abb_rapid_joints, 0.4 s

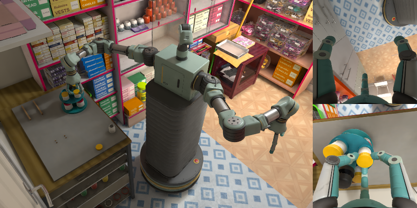R joints 81 76 -74 92 129 -120 12, 433 -517 163, 0 0 -100, 71 70 0, 33, tips 0 -24 145, 21 12 144, -22 12 145. L joints 102 41 70 115 36 120 71, 48 608 244, 0 0 -100, 0 -100 0, 142, tips 0 82 147, 71 -41 147, -71 -41 147. Torso joints 352. Base. Camera 1055 648 1270, -56 -44 -70, -64 77 3
T_ROB_R: MoveAbsJ [80.7,75.8,-73.6,91.8,129.1,-120.3,12.2], vmax, fine, tool0;
T_ROB_R: g_MoveTo 33.1;
T_ROB_R: Set_thumb [0.0,-24.4,144.7];
T_ROB_R: Set_index [20.9,11.6,144.2];
T_ROB_R: Set_middle [-22.3,11.9,145.4];
T_ROB_L: MoveAbsJ [102.3,40.9,69.9,114.7,35.8,119.6,71.4], vmax, fine, tool0;
T_ROB_L: g_MoveTo 142.1;
T_ROB_L: Set_thumb [0.0,82.0,146.6];
T_ROB_L: Set_index [71.1,-41.0,146.5];
T_ROB_L: Set_middle [-71.1,-41.0,146.5];
Set_torso [352.0];
Set_base [0.0,0.0,0.0];

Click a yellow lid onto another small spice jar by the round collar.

T_ROB_R: MoveAbsJ [80.6,75.8,-73.6,91.8,129.0,-120.1,12.1], vmax, fine, tool0;
T_ROB_R: g_MoveTo 17.9;
T_ROB_R: Set_thumb [0.0,2.6,130.7];
T_ROB_R: Set_index [-13.1,-6.4,120.1];
T_ROB_R: Set_middle [13.9,-8.2,119.7];
Set_base [0.1,-0.1,0.0];
